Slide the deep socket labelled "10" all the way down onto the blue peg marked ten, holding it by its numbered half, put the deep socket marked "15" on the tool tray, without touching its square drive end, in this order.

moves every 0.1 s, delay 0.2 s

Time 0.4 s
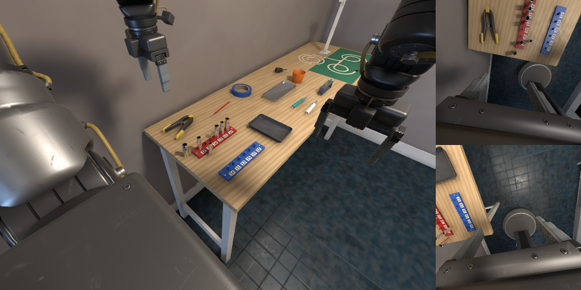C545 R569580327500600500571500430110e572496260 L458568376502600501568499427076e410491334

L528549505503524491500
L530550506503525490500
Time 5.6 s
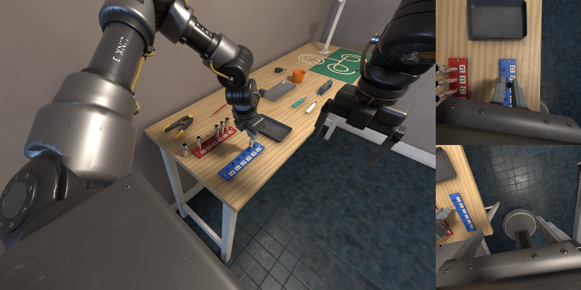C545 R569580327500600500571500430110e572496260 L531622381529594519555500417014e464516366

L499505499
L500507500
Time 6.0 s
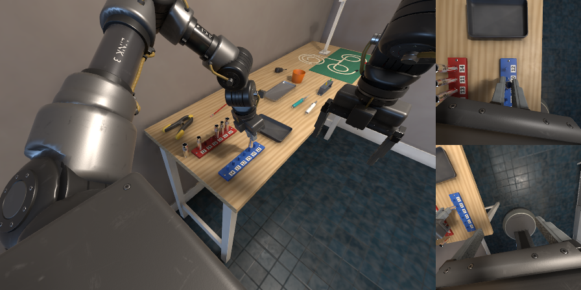C545 R569580327500600500571500430110e572496260 L531624381529594519555500417014e464517367

L500509499
L500511500
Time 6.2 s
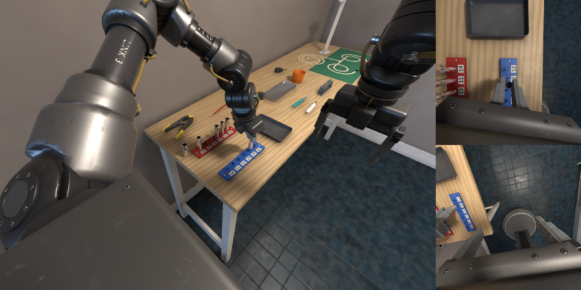C545 R569580327500600500571500430110e572496260 L531625381529594519555500416014e464518367

L500510500
L500509500
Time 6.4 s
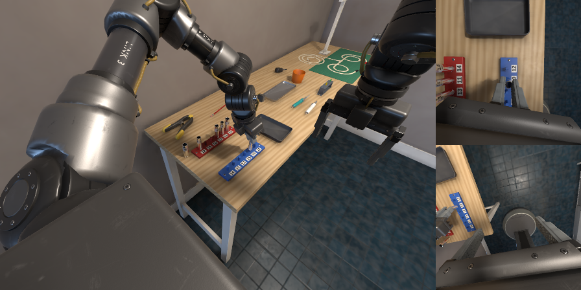C545 R569580327500600500571500430110e573496260 L531627381529594519555500416014e465519367

L500506500
hold
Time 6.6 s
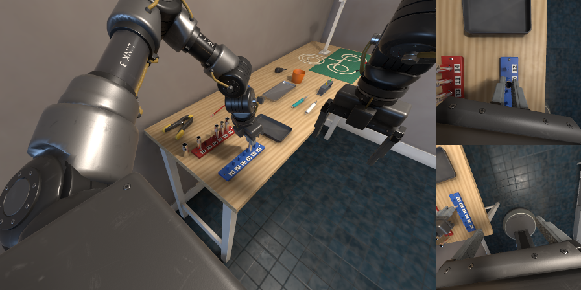C545 R569580327500600500571500430110e572496260 L531629381529594519555500416014e466521368

hold
hold
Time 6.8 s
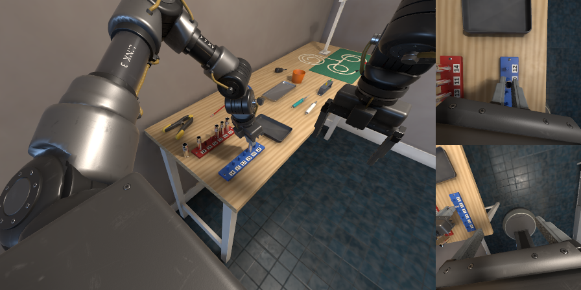C545 R569580327500600500571500430110e573496260 L531630382529594519555500416014e466522369

L500503500500500501520
hold
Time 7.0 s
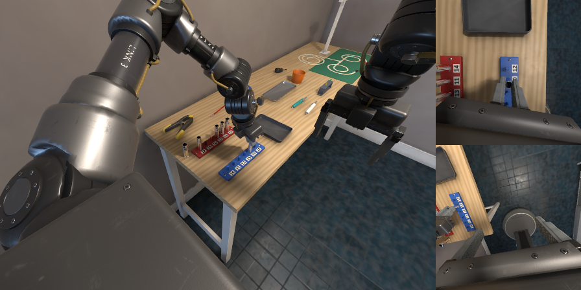C545 R569580327500600500571500430110e573496260 L531630382529594519555500416014e466522369

hold
hold
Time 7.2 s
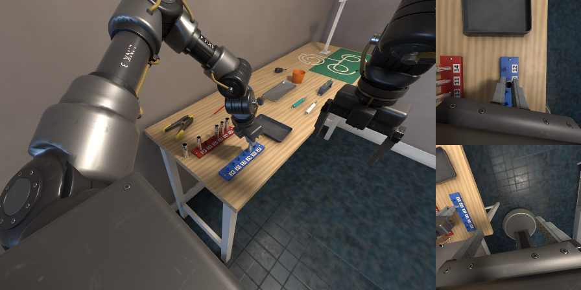C545 R569580327500600500571500430110e573496260 L531630382529594519555500416014e466521368

hold
hold
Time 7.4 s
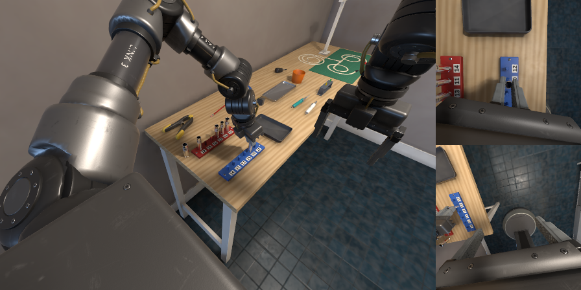C545 R569580327500600500571500430110e573496260 L531630382528594519555501416022e466522368

L500498499
L498491498
